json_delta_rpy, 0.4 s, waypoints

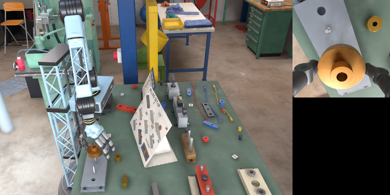R 224 -432 127, 3 -2 -100, 97 -24 3, 77, tips 0 -51 177, 30 95 177, 0 50 178, -30 95 176. Base. Camera 661 -1439 1103, -13 84 -53, 99 13 -2

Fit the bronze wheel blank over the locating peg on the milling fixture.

{"arm": {"position": {"x": -5.4, "y": -1.4, "z": -18.4}, "rotation": {"roll": -0.6, "pitch": 0.2, "yaw": 0.0}, "grip": 0.41, "thumb": {"thumb_x": 0.0, "thumb_y": 28.9, "thumb_z": -6.6}, "index": {"index_x": 0.0, "index_y": -0.4, "index_z": 0.2}, "middle": {"middle_x": 0.0, "middle_y": -41.2, "middle_z": -10.2}, "ring": {"ring_x": 0.0, "ring_y": -0.3, "ring_z": 0.1}}}
